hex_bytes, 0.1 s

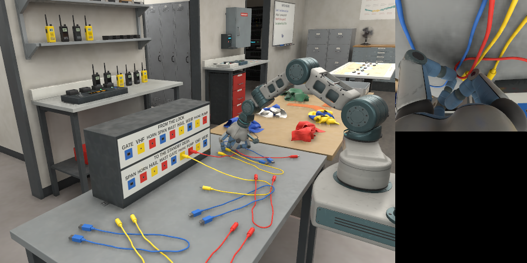R 145 562 1415, -34 89 30, -94 -32 -11, 35, tips 0 -25 127, -23 0 98, 0 29 158, -29 0 157. Base. Camera 571, -1 31 95, 100 2 0

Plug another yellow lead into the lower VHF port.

79E7CB7D3800800800C86800800800800800800800800800800800800800800800
